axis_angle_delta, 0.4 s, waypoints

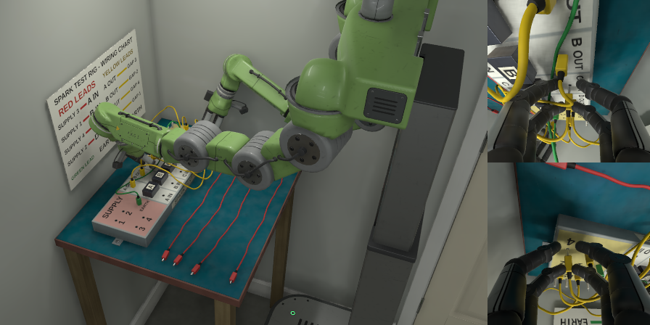R 528 -248 72, 37 12 -92, -28 96 1, 19, tips 18 -18 146, 18 17 146, -18 11 144, -18 -12 144. L 631 -41 69, -13 -49 -86, 98 -17 -5, 19, tips 18 17 147, 18 -18 147, -18 -11 143, -18 12 145. Base. Camera -68 1014 1092, 27 -72 -64, -93 -36 2

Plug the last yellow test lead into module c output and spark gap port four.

right position: 0.0 0.0 -0.4; rotation: -0.64 -0.66 0.39 0.8; gripper: 1.9; thumb: 0.0 0.0 0.0; index: 0.0 0.0 0.0; middle: 0.0 -1.4 -0.7; ring: 0.0 1.5 -0.7
left position: -0.1 0.0 -0.4; rotation: 0.86 0.01 0.51 0.1; gripper: 1.8; thumb: 0.0 0.0 0.0; index: 0.0 0.0 0.1; middle: 0.0 1.4 -0.6; ring: 0.0 -1.5 -0.7
base: 0.0 0.0 0.0
